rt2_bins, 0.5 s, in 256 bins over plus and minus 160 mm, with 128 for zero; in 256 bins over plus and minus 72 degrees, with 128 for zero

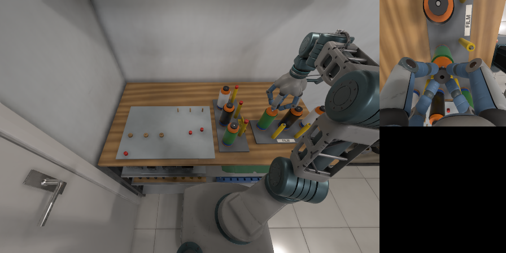R 495 -213 187, 0 0 -100, -71 71 0, 25, tips 0 -24 156, 22 0 157, 0 20 157, -22 0 157. Base. Head 2 55. Camera 12 165 686, 57 2 -82, 3 -100 0

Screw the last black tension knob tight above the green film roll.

0 127 128 122 128 128 141 238 128 128 128 128 128 128 128 128 128 128 128 128 128 128 128 128 128
